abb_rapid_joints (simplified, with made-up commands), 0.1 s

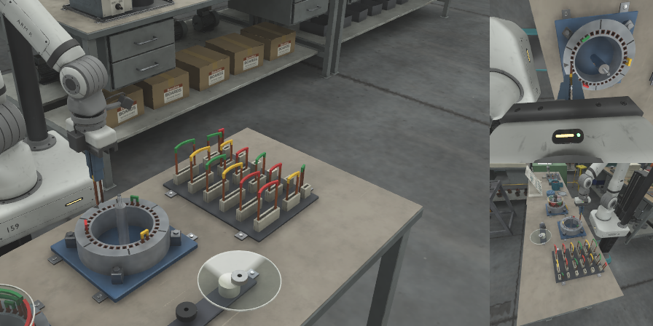R joints -21 -7 138 0 49 -74, 330 105 1017, -1 0 -100, 100 9 -1, 4. Torso joints 485. Camera 1246 -345 1675, -60 59 -54, 68 73 3
MoveAbsJ [-21.3,-6.9,138.3,0.0,49.2,-74.0], v10, fine, tool0;
g_MoveTo 3.8;
Set_torso [485.2];

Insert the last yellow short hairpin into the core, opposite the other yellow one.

MoveAbsJ [-21.4,-6.6,138.5,0.0,48.8,-74.0], v20, fine, tool0;
g_MoveTo 0.0;
